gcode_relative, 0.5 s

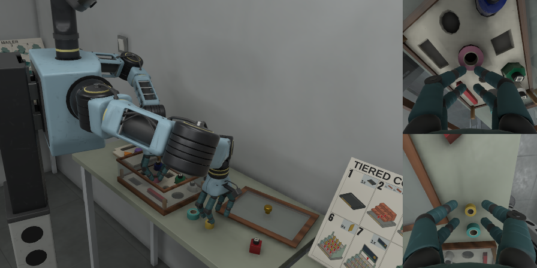R 378 -290 60, 0 0 -100, -98 -20 0, 41, tips 19 -29 131, 19 28 131, -19 29 131, -19 -28 131. L 306 1 52, -5 -16 -99, 96 -26 -1, 12, tips 18 15 131, 19 -13 131, -19 -14 131, -19 14 131. Base. Camera -111 -1037 704, 46 80 -40, 88 -48 4

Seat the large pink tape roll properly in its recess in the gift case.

T1 G91 G1 X0.0 Y0.0 Z0.0 A0.0 B0.0 C0.0 S40.6
T2 G91 G1 X-0.1 Y-0.1 Z-7.2 A0.0 B0.0 C0.0 S12.7
